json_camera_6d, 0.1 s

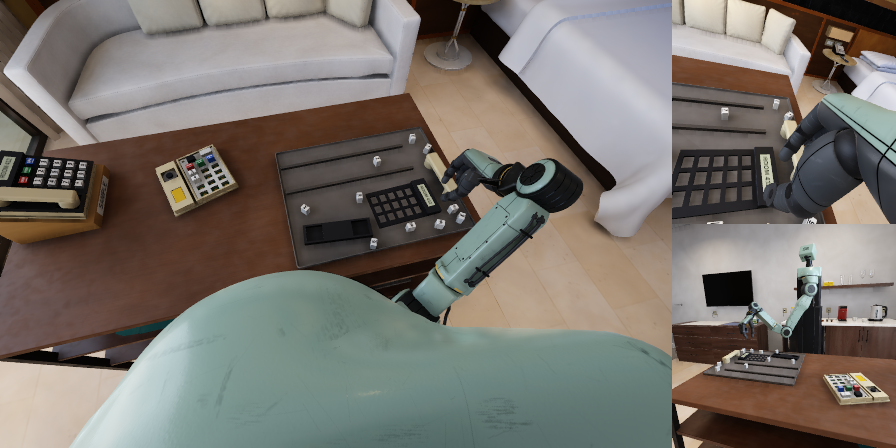R 278 -92 718, -32 37 87, 20 -88 44, 19, tips 20 30 149, 20 83 150, 8 52 89, -13 48 80. Base. Head -20 60. Camera 1526, 0 -49 -87
{"arm": {"position": [0.278, -0.092, 0.718], "rotation": [-0.927, -0.312, -0.209, 0.197, -0.877, 0.438], "gripper": 0.019, "thumb": [0.020, 0.030, 0.149], "index": [0.020, 0.083, 0.150], "middle": [0.008, 0.052, 0.089], "ring": [-0.013, 0.048, 0.080]}, "base": [0.000, 0.000, 0.000], "head": [-0.353, 1.055]}

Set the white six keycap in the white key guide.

{"arm": {"position": [0.299, -0.050, 0.734], "rotation": [-0.917, -0.346, -0.197, 0.232, -0.866, 0.443], "gripper": 0.019, "thumb": [0.020, 0.030, 0.149], "index": [0.020, 0.082, 0.150], "middle": [0.008, 0.052, 0.089], "ring": [-0.013, 0.048, 0.080]}, "base": [0.000, 0.000, 0.000], "head": [-0.353, 1.055]}
